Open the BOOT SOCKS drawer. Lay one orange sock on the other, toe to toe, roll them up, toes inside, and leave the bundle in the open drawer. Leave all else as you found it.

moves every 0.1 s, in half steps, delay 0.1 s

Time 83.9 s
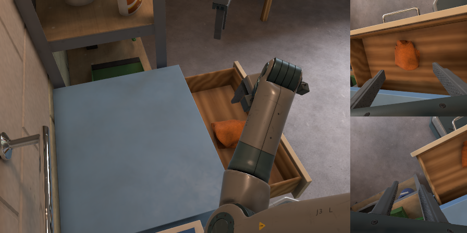C552 R541662472500600500467500406050e625585483 L552669380491595530526532409115e527628283

L517432440e483488481
L509464467
hold
hold
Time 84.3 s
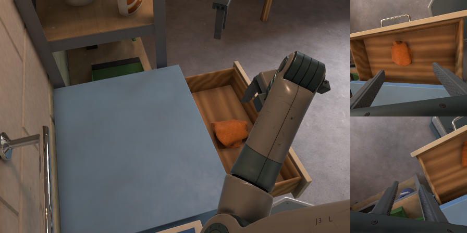C552 R541662472500600500467500406050e625585483 L554661372491595530526531409115e525626281

hold
hold
hold
hold
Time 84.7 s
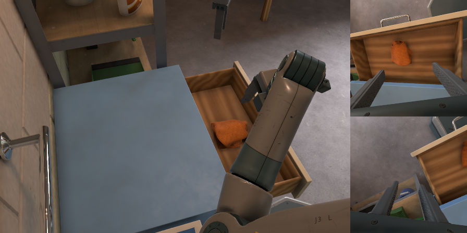C552 R541662472500600500467500406050e625585483 L554661372491595530526531409115e525626281

hold
hold
hold
hold
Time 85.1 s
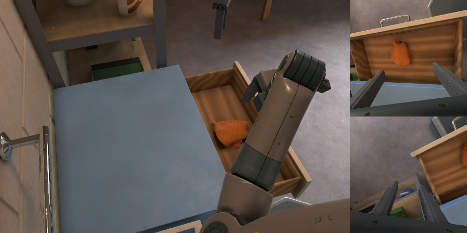C552 R541662472500600500467500406050e625585483 L554661372491595529526531409115e525626281

hold
hold
hold
hold
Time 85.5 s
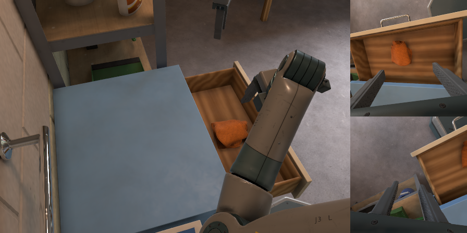C552 R541662472500600500467500406050e625585483 L554661372491595529526531409115e525626281

done
